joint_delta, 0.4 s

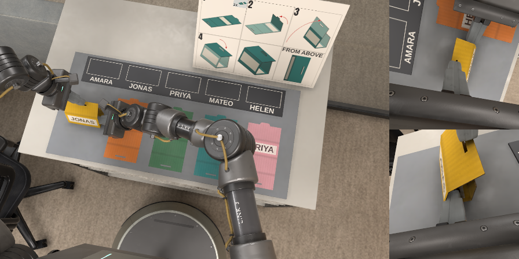R joints 84 -12 -120 71 -10 5 -89, 494 267 800, 1 77 -63, 100 -1 0, 0. L joints 106 50 -118 99 -58 22 -129, 528 317 876, -1 -34 -94, -100 1 0, 0. Torso joints 659. Base. Camera 269 -106 1879, 22 5 -97, 17 -99 -1

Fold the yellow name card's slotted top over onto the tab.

R498496497502495486502501 L480483496464512504483500 B500500500
